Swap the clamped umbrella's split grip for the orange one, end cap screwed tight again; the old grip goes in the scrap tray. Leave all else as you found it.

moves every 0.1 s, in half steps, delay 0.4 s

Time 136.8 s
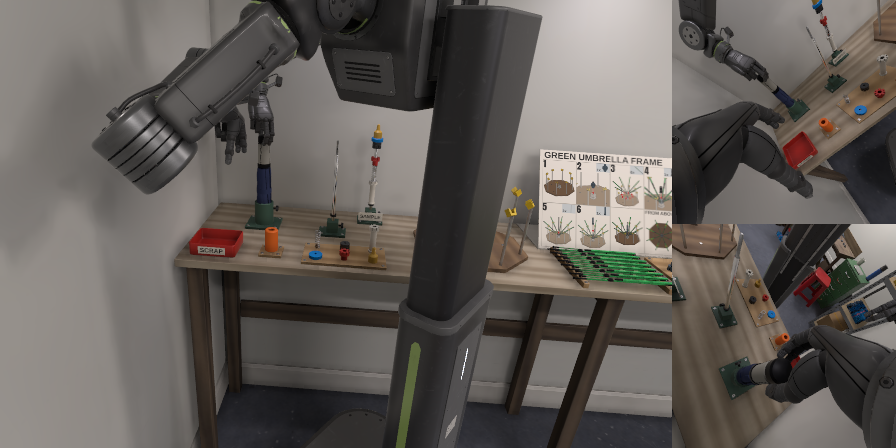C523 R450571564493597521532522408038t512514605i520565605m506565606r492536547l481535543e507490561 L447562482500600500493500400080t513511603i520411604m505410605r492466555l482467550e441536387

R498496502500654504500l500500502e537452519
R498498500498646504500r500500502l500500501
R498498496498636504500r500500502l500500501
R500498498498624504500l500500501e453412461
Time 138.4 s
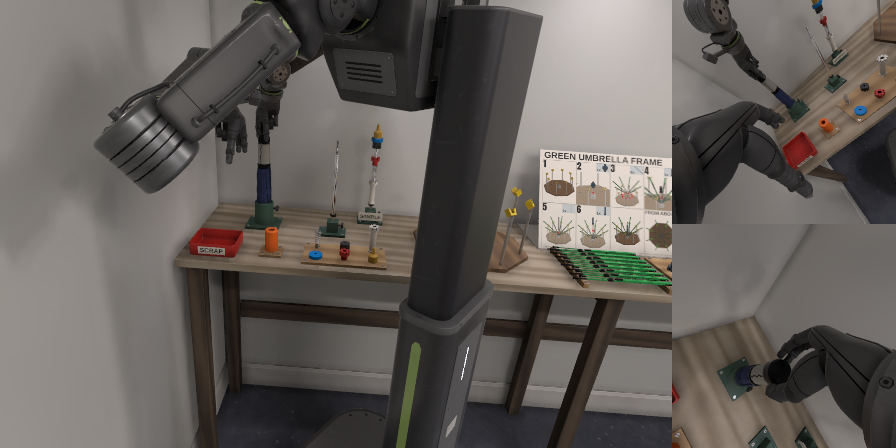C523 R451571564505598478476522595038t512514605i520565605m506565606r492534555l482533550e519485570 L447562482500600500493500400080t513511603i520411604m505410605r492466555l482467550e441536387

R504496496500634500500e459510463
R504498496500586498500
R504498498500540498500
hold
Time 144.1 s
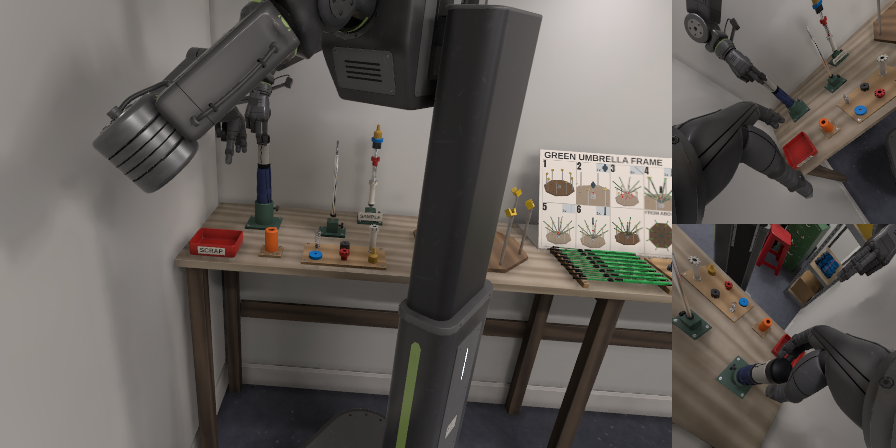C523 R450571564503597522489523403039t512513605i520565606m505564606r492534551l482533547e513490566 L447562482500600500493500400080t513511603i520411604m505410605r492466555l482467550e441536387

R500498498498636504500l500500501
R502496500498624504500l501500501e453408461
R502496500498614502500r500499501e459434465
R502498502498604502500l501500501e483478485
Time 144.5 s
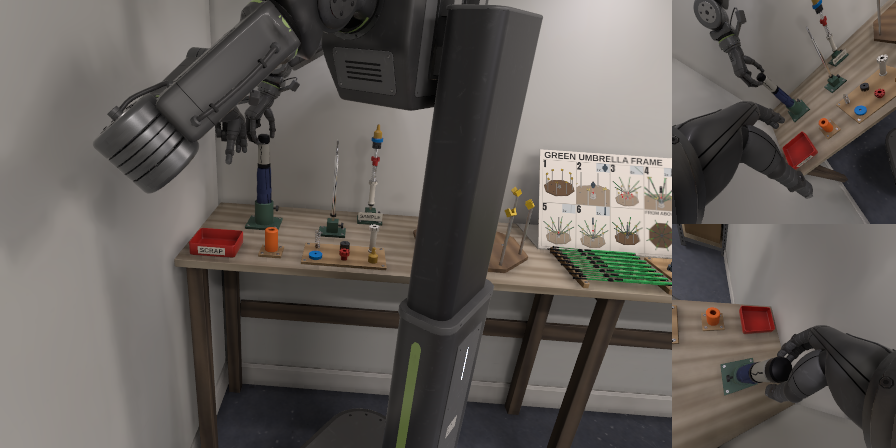C523 R450571564519597513418523448038t513514605i520565606m505564606r492534554l481533548e523486572 L447562482500600500493500400080t513511603i520411604m505410605r492466555l482467550e441536387

R504500502500608500500e507526510
R504500504500624502500e522564525
R504498506502642502500e522590525
R505496508502652502500
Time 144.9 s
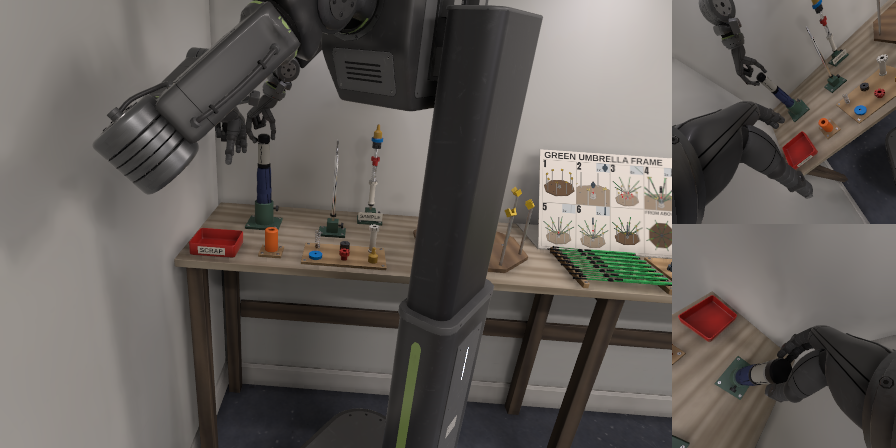C523 R450571564522598497403522514038t513514605i520565606m505564606r492534555l482533549e518472568 L447562482500600500493500400080t513511603i520411604m505410605r492466555l482467550e441536387

R506496506502656502500e469550486
R506498500500656500500e444526468
R508500495500656500500e429504455
R508500495500656500500e422490445
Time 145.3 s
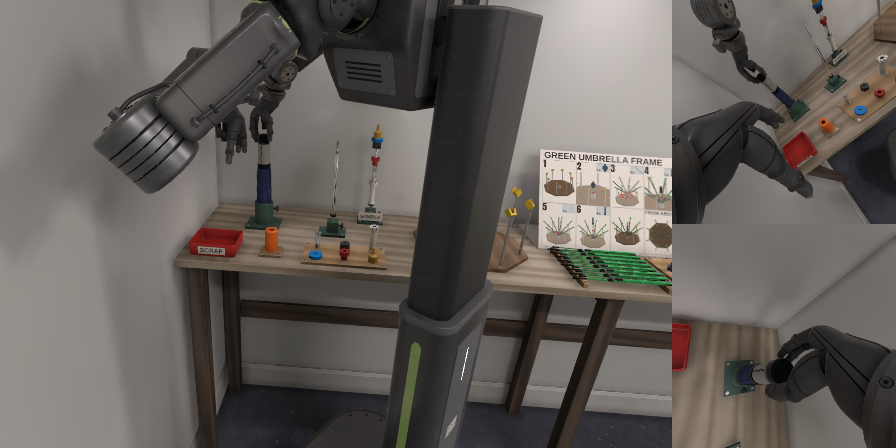C523 R450571564515597483436522573038t513514605i520565606m505564606r492533556l482533550e520479570 L447562482500600500493500400080t513511603i520411604m505410605r492466555l482467550e441536387

R508498497500656500500e428488445
R506498496500658500500e438506450
R506496496500638498500e455514461
R504498496500592498500
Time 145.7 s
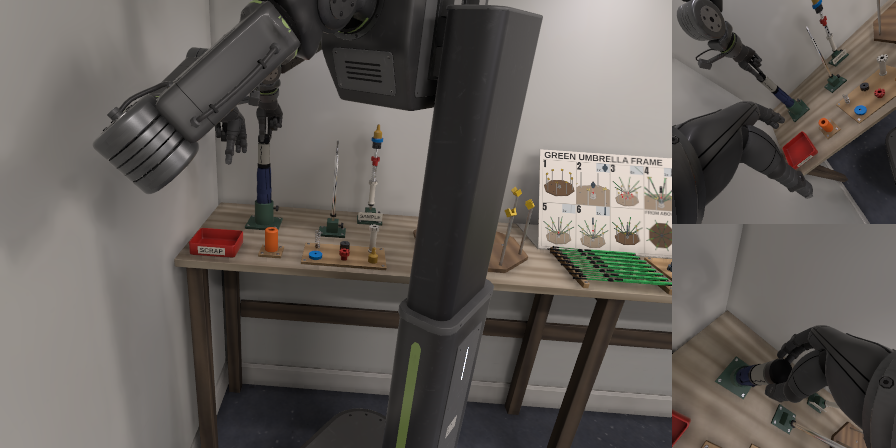C523 R451571564496597478517522596038t513514605i520565606m505564606r492533556l482533550e514485567 L447562482500600500493500400080t513511603i520411604m505410605r492466555l482467550e441536387

hold
R504500498500514500500
hold
hold
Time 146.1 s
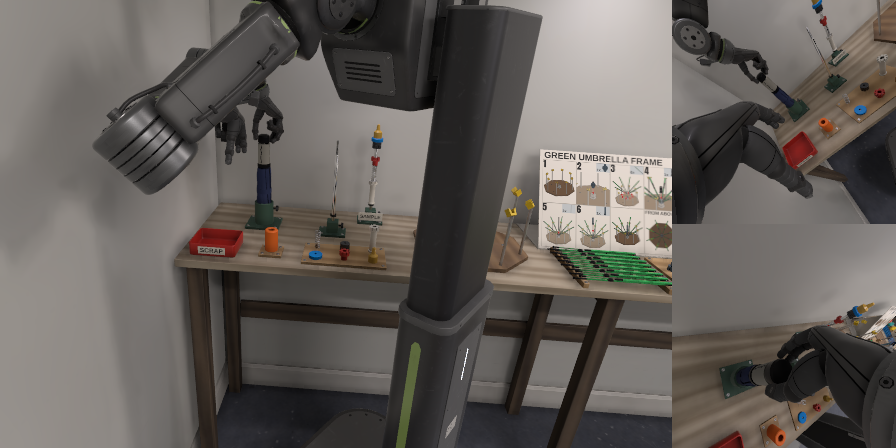C523 R451571564481598489584522550038t513514605i520565606m505564606r492533556l482533550e504485559 L447562482500600500493500400080t513511603i520411604m505410605r492466555l482467550e441536387

R502498500500496500500t500502500i500498500m500497500
R502498500500494500500t500506500i500494500m500494500
R502498500500492500500
R502498500500492500500t500506500i500494500m500494500
R502498500500490502500t500502499i500498499m500498499
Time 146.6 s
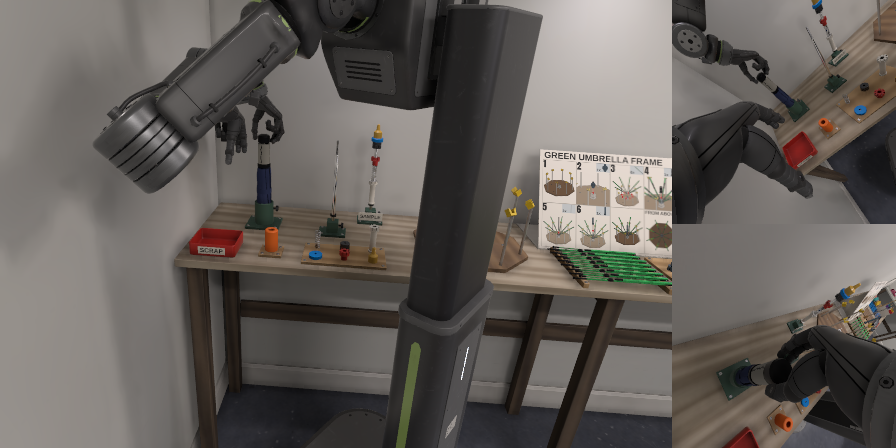C523 R451571564480598491589522540038t513514605i520565606m505564606r492533556l482533550e503485558 L447562482500600500493500400080t513511603i520411604m505410605r492466555l482467550e441536387

R502498500500480502500t500509498i499495499m500495498r500500499
R500498502500442500500t501516496i499492498m500492497r500500497l500500498e508480503
R500498504500398500500t501520495i499490498m500490497
R498498504500364500500t501519495
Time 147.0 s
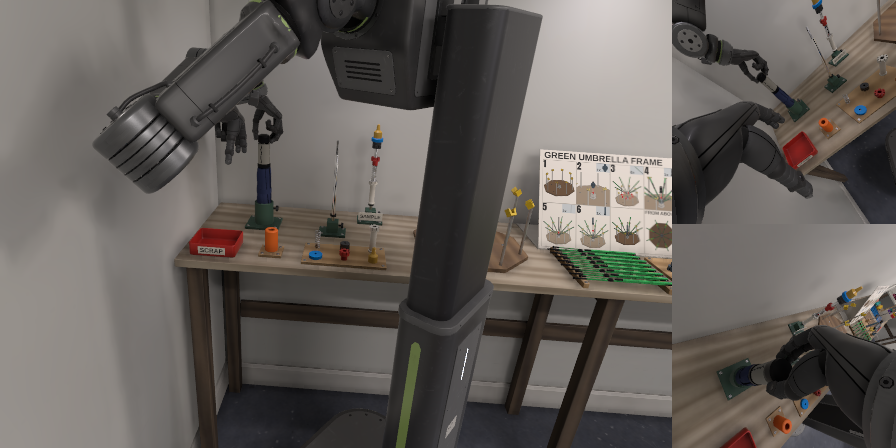C523 R451571564481598490588521543030t513517605i520560606m505560606r492533556l482533550e503485558 L447562482500600500493500400080t513511603i520411604m505410605r492466555l482467550e441536387

R498498502500350500500m500491497r500500498l501500498
R498498500500346500500r500500498e559502548
R498498500500344500500r500500498l500500498e576528559
R498498500500344500500e590536562
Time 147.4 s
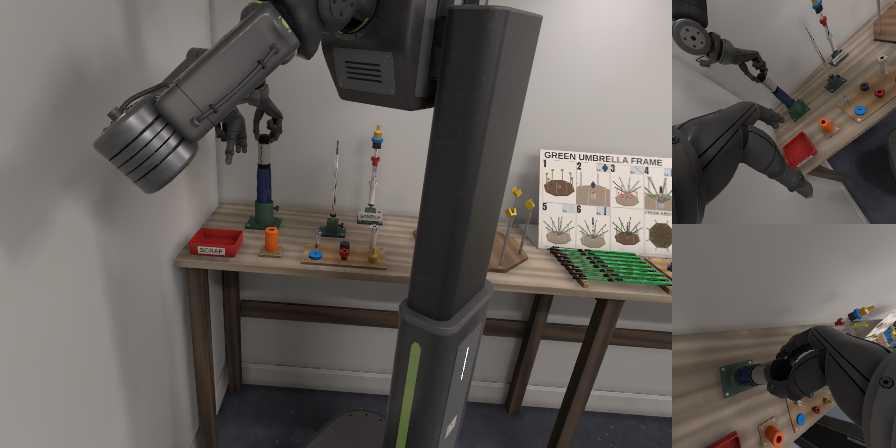C523 R451571564484598485572522565028t513519605i520560605m505559605r492533553l482533548e504483559 L447562482500600500493500400080t513511603i520411604m505410605r492466555l482467550e441536387

R498498498500346502500t502518495r500500498l500500498
R498498496500346502500
R498496494500346502500e558512528
R500498494500348500500r500501498l500501499
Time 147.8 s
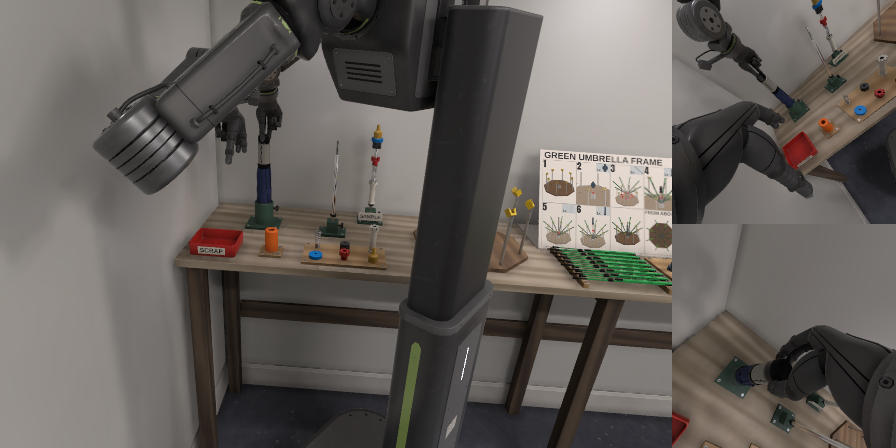C523 R450571564502598478496522598027t513519605i520559605m505559605r492533551l482533546e513481566 L447562482500600500493500400080t513511603i520411604m505410605r492466555l482467550e441536387

R500498494500354500500
R502498494500358500500
R502496494500358502500
R504498494500354502500
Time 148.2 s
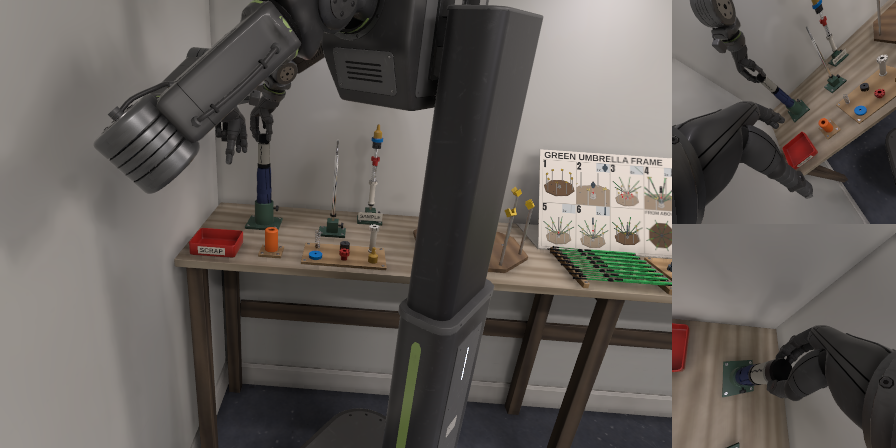C523 R450571564518598487422522558027t513519605i520559605m505559605r492533550l482533544e525485573 L447562482500600500493500400080t513511603i520411604m505410605r492466555l482467550e441536387

R506498494498350500500
R506498496498346500500
R506498496498344500500e440534466
R508498495498342500500
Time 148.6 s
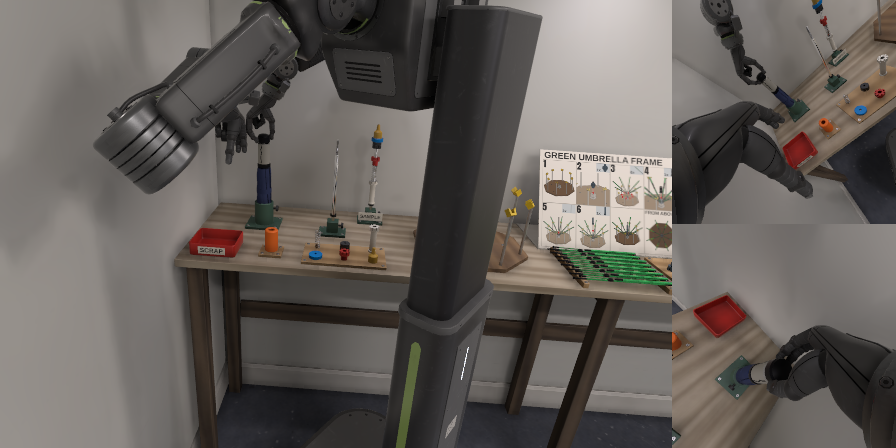C523 R450571564522597505404523482027t513519605i520559605m505559605r492534548l482534544e529489575 L447562482500600500493500400080t513511603i520411604m505410605r492466555l482467550e441536387

R508498495500342500500e412492450
R508498497500342500500e408470442
R508498499502344500500e405446436
R508496501502344500500e411438432
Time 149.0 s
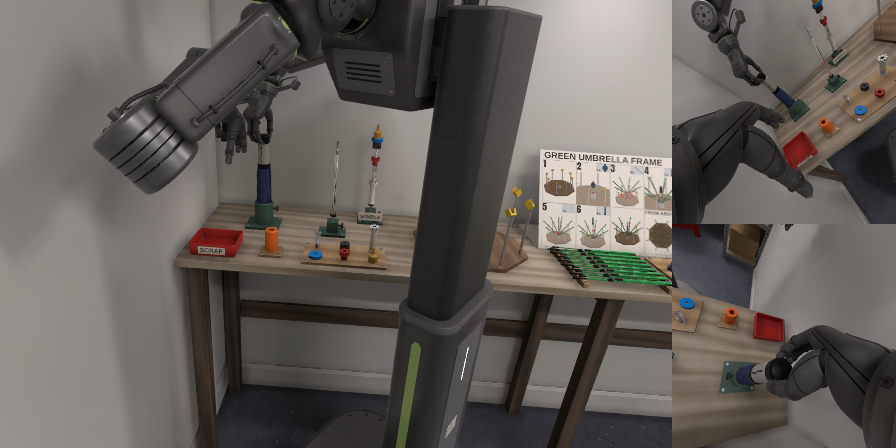C523 R450571564511598519452522415027t514519605i520560606m505559605r492534548l482534544e524498572 L447562482500600500493500400080t513511603i520411604m505410605r492466555l482467550e441536387

R506496504502344500500t499519495m500493498r500501499l500501499e421442435
R506496506502374500500e444456448
R504496504502424500500
R504496502502468500500
